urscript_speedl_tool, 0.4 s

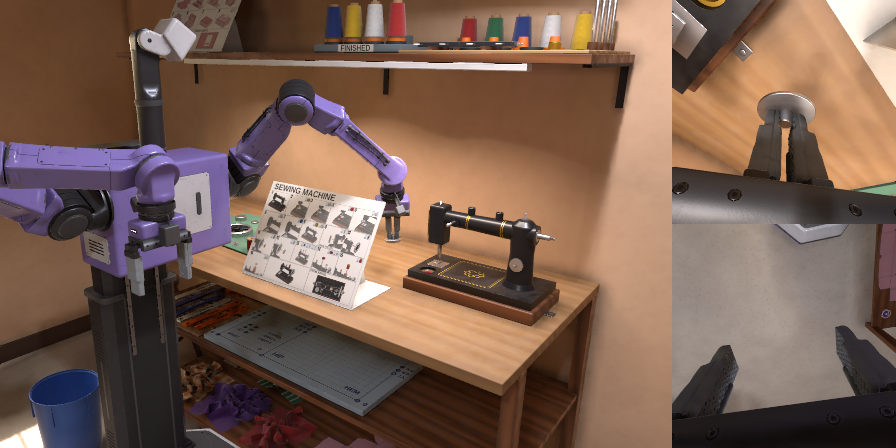R -326 409 988, 0 100 0, 63 0 78, 94. L 172 506 1587, 7 95 29, -100 7 4, 12. Base. Camera 1445, 0 29 96, 100 -1 0

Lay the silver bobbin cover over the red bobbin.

speedl(in_tool([0.000, 0.000, 0.000, 0.00, 0.00, 0.00]), a=5) # right
rq_move(0) # right
speedl(in_tool([0.137, -0.128, -0.016, 0.21, -0.27, 0.89]), a=5) # left
rq_move(255) # left
set_base([0.000, 0.000, 0.000])
